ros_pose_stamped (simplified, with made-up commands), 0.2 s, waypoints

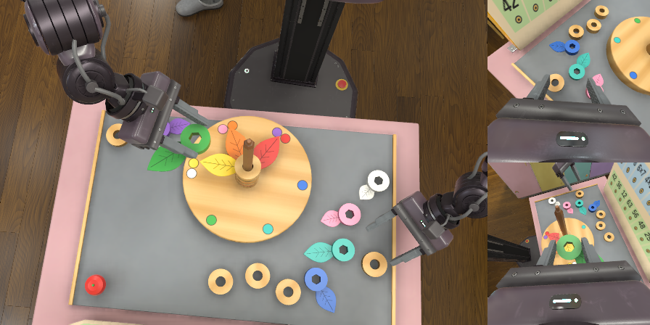R 472 -200 331, 10 67 -74, 99 -15 0, 49. L 575 197 113, 45 -51 -73, -75 -66 0, 73. Base. Camera 676 -86 1044, -24 -3 -97, -15 99 0
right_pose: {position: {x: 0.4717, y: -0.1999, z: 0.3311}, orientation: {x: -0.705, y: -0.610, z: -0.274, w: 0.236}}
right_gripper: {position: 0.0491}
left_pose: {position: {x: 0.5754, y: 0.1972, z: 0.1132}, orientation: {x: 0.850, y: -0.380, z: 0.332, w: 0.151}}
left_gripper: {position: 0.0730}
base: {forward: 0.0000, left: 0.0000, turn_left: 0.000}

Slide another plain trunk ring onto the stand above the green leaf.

right_pose: {position: {x: 0.4689, y: -0.1578, z: 0.3621}, orientation: {x: -0.652, y: -0.666, z: -0.253, w: 0.260}}
right_gripper: {position: 0.0394}
left_pose: {position: {x: 0.5941, y: 0.2206, z: 0.0883}, orientation: {x: 0.859, y: -0.359, z: 0.336, w: 0.140}}
base: {forward: -0.0001, left: 0.0000, turn_left: 0.000}
